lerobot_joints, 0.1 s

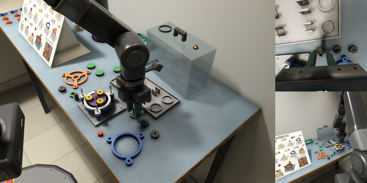R joints 0 43 91 0 46 -21, 540 -68 26, 0 0 -100, 36 -93 0, 28. Torso joints 458. Base. Camera 407 -542 567, 22 70 -68, 95 -31 -1
{"j1.pos": 0.2, "j2.pos": 42.9, "j3.pos": 91.5, "j4.pos": -0.3, "j5.pos": 45.7, "j6.pos": -21.0, "grip.pos": 26, "t1.pos": 458.0, "forward.pos": 0.0, "left.pos": 0.0, "turn_left.pos": 0.0}

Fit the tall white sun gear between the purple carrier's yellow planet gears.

{"j1.pos": 0.2, "j2.pos": 42.9, "j3.pos": 91.4, "j4.pos": -0.3, "j5.pos": 45.8, "j6.pos": -21.0, "grip.pos": 0, "t1.pos": 458.0, "forward.pos": -0.1, "left.pos": 0.0, "turn_left.pos": 0.0}
